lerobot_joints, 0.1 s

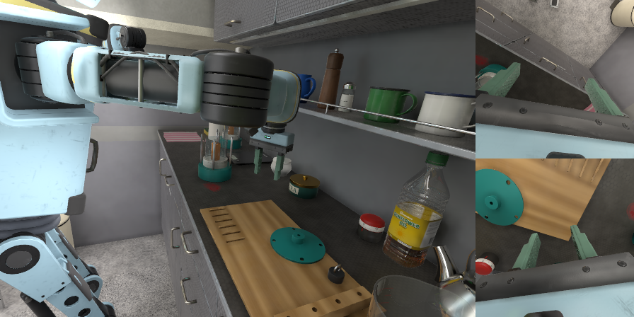R joints 102 64 -95 98 89 -85 21, 463 -387 146, 1 1 -100, -24 97 1, 52. L joints 117 48 -83 131 -70 97 -95, 309 179 288, 0 0 -100, 0 100 0, 110. Torso joints 500. Base. Camera -44 -810 402, 64 70 -32, 75 -66 8
{"right_j1.pos": 101.9, "right_j2.pos": 63.9, "right_j3.pos": -94.6, "right_j4.pos": 98.5, "right_j5.pos": 89.4, "right_j6.pos": -84.9, "right_j7.pos": 20.6, "right_grip.pos": 48, "left_j1.pos": 116.9, "left_j2.pos": 48.2, "left_j3.pos": -82.7, "left_j4.pos": 131.3, "left_j5.pos": -70.2, "left_j6.pos": 96.8, "left_j7.pos": -95.0, "left_grip.pos": 100, "t1.pos": 499.6, "forward.pos": 0.0, "left.pos": 0.0, "turn_left.pos": 0.0}

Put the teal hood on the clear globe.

{"right_j1.pos": 99.5, "right_j2.pos": 69.0, "right_j3.pos": -95.7, "right_j4.pos": 95.4, "right_j5.pos": 88.4, "right_j6.pos": -81.8, "right_j7.pos": 13.1, "right_grip.pos": 48, "left_j1.pos": 116.9, "left_j2.pos": 48.2, "left_j3.pos": -82.7, "left_j4.pos": 131.3, "left_j5.pos": -70.2, "left_j6.pos": 96.8, "left_j7.pos": -94.9, "left_grip.pos": 100, "t1.pos": 499.5, "forward.pos": 0.1, "left.pos": 0.0, "turn_left.pos": 0.0}
